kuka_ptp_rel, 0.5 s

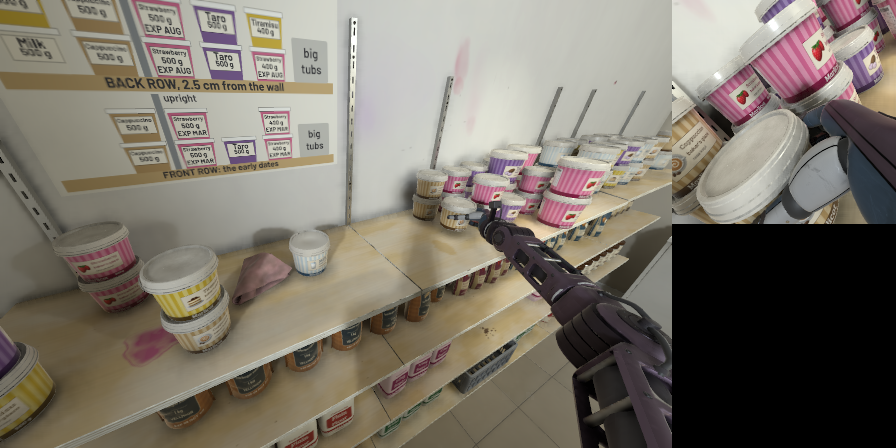R joints 74 58 -64 45 82 -12 76, 698 -526 1383, 89 40 -21, 41 -91 -1, 78, tips 11 -11 103, 17 80 106, 3 79 105, -11 78 102, -23 74 92. Torso joints 938. Base. Head -11 28. Camera 143 -23 1687, 87 -17 -47, -19 -98 0

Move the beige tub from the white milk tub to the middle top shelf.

PTP_REL {A1 -2.12, A2 -0.47, A3 0.92, A4 -0.78, A5 3.01, A6 1.58, A7 -3.33}
GRIP(63.2)
SET_ring({ring_x 0.4, ring_y 0.9, ring_z -0.1})
